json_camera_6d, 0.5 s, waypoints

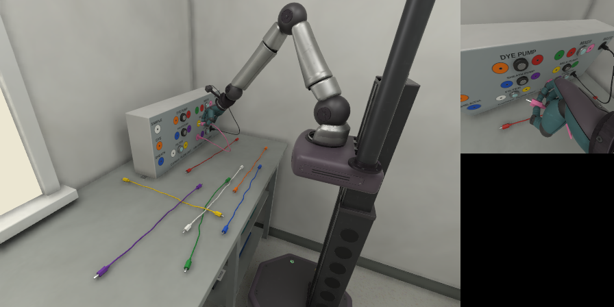R -131 -131 1148, -43 89 15, -40 -34 85, 2, tips 18 35 105, 18 58 107, 7 46 62, -10 43 56, -22 42 51. Base. Camera 1455, 4 -89 -45
{"arm": {"position": [-0.131, -0.131, 1.148], "rotation": [-0.807, -0.308, -0.504, -0.402, -0.339, 0.851], "gripper": 0.002, "thumb": [0.018, 0.035, 0.105], "index": [0.018, 0.058, 0.107], "middle": [0.007, 0.046, 0.062], "ring": [-0.010, 0.043, 0.056], "little": [-0.022, 0.042, 0.051]}, "base": [0.000, 0.000, 0.000]}

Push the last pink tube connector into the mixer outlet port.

{"arm": {"position": [-0.075, -0.253, 1.241], "rotation": [-0.839, -0.522, -0.152, -0.004, -0.273, 0.962], "gripper": 0.000, "thumb": [0.020, 0.047, 0.099], "index": [0.021, 0.046, 0.100], "middle": [0.007, 0.046, 0.062], "ring": [-0.011, 0.044, 0.055], "little": [-0.022, 0.043, 0.050]}, "base": [0.000, 0.000, 0.000]}
